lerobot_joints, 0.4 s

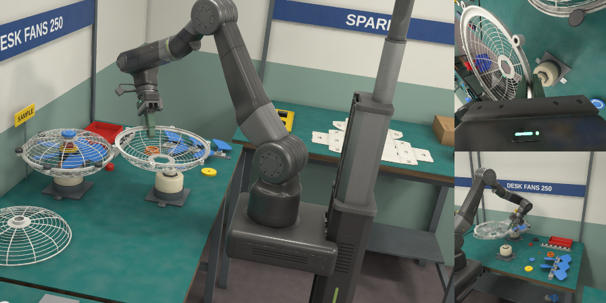R joints 25 45 71 19 94 -60, 478 -178 207, -30 50 -81, 43 -69 -58, 10. Torso joints 491. Base. Camera 60 1419 865, 10 -92 -39, -98 -15 12
{"j1.pos": 24.5, "j2.pos": 44.8, "j3.pos": 71.3, "j4.pos": 19.2, "j5.pos": 94.2, "j6.pos": -59.9, "grip.pos": 9, "t1.pos": 491.4, "forward.pos": 0.0, "left.pos": 0.0, "turn_left.pos": 0.0}

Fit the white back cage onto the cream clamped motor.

{"j1.pos": 32.0, "j2.pos": 49.6, "j3.pos": 61.6, "j4.pos": 15.2, "j5.pos": 101.4, "j6.pos": -66.0, "grip.pos": 0, "t1.pos": 491.4, "forward.pos": -0.2, "left.pos": 0.1, "turn_left.pos": 0.0}
